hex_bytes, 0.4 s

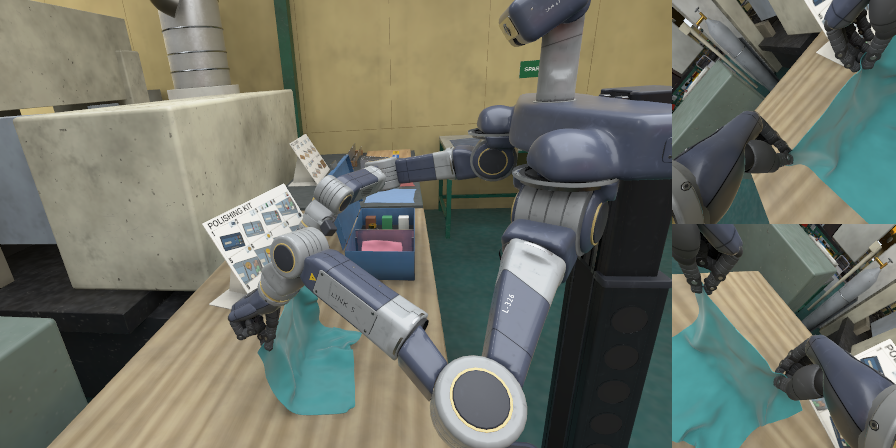R -134 442 780, -1 100 0, -99 -1 -15, 0, tips 17 41 124, 21 56 126, 4 49 126, -12 47 122, -27 49 109. L -165 443 588, 0 100 0, 89 0 -46, 0, tips 14 -40 126, 17 -52 126, 6 -45 63, -10 -43 56, -22 -42 51. Base. Camera 603, -3 35 94, 100 8 0

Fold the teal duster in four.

7E48538528127FF7FEFEF8008008008008008008008008008008008008008008007E27AD854800800800FFF800800800800800800800800800800800800800800800800800800
